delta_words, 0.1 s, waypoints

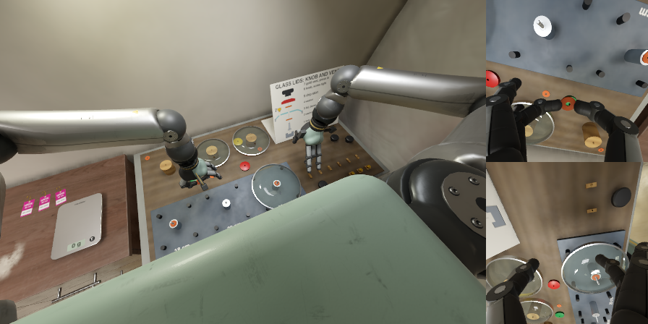R 248 573 397, -9 100 -2, 30 0 -95, 90, tips 0 -54 145, 23 101 130, 0 53 147, -23 103 129. L -171 592 259, -1 100 1, -85 0 -53, 16, tips 0 19 129, 23 -77 145, 0 -14 131, -23 -78 145. Base. Camera 730, 0 86 51, 100 0 0

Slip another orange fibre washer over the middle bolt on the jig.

R right 0 tipaway 0 open 1t500500500i500502499m500500500r500500500 L right 79 down 10 near 44 tipaway 0 close 14t500495497i500500500m500508496r500500500 B500500500
